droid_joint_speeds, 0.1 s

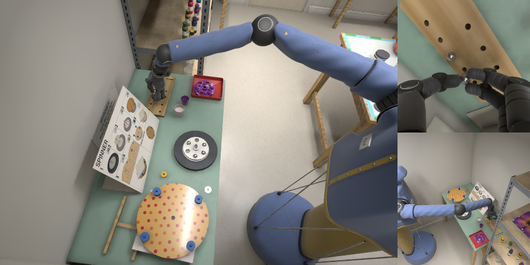R joints 95 14 -124 49 -55 15 -18, 1109 -206 60, 27 0 -96, -84 50 -23, 8, tips 0 -16 158, 15 16 160, -15 13 159. Torso joints 703. Base. Camera 599 550 1114, 14 -50 -85, -93 -37 6

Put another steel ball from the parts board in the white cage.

[0.05, 0.03, -0.01, 0.10, -0.01, -0.02, 0.05, 1.00, 0.000, 0.000, 0.000, 0.000, 0.000, 0.000, 0.000, 0.000, 0.000, 0.010, 0.000, 0.000, 0.00]
